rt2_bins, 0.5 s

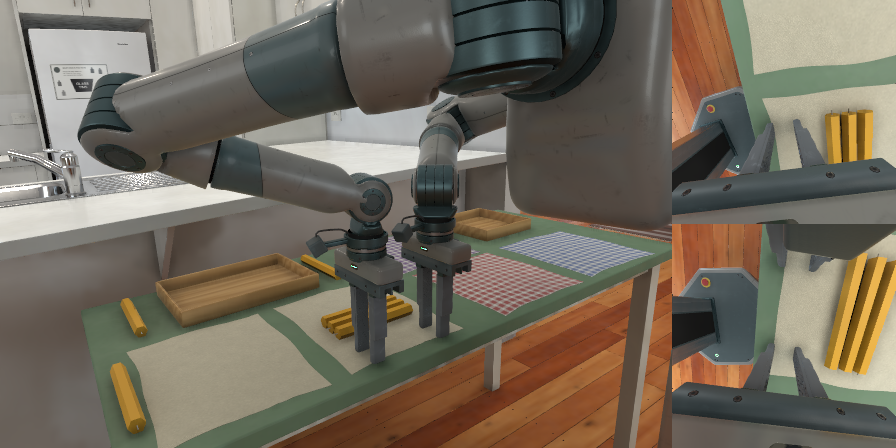R 319 1 14, 0 0 -100, 99 -15 0, 34. L 340 144 14, 0 0 -100, 99 -15 0, 34. Base. Camera -165 616 413, 75 -61 -25, -64 -77 -5

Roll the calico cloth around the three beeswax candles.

0 128 128 125 128 128 128 188 128 128 125 128 128 128 187 128 128 128
